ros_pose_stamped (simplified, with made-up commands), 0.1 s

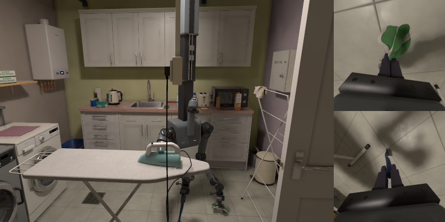R 298 -183 304, 15 -23 -96, -54 80 -27, 14. L 289 263 88, 6 5 -100, -65 76 0, 6. Base. Camera 1600 -962 1497, -88 42 -23, 43 90 0
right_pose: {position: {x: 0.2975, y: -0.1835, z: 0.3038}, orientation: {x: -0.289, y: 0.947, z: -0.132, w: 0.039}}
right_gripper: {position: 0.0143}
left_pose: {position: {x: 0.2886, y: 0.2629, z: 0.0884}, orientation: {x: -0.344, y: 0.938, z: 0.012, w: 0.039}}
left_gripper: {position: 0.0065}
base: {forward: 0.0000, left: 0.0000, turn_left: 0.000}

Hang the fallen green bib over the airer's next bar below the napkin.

right_pose: {position: {x: 0.2980, y: -0.1832, z: 0.3039}, orientation: {x: -0.289, y: 0.947, z: -0.133, w: 0.039}}
right_gripper: {position: 0.0000}
left_pose: {position: {x: 0.3042, y: 0.2682, z: 0.1253}, orientation: {x: -0.347, y: 0.936, z: 0.021, w: 0.060}}
left_gripper: {position: 0.0057}
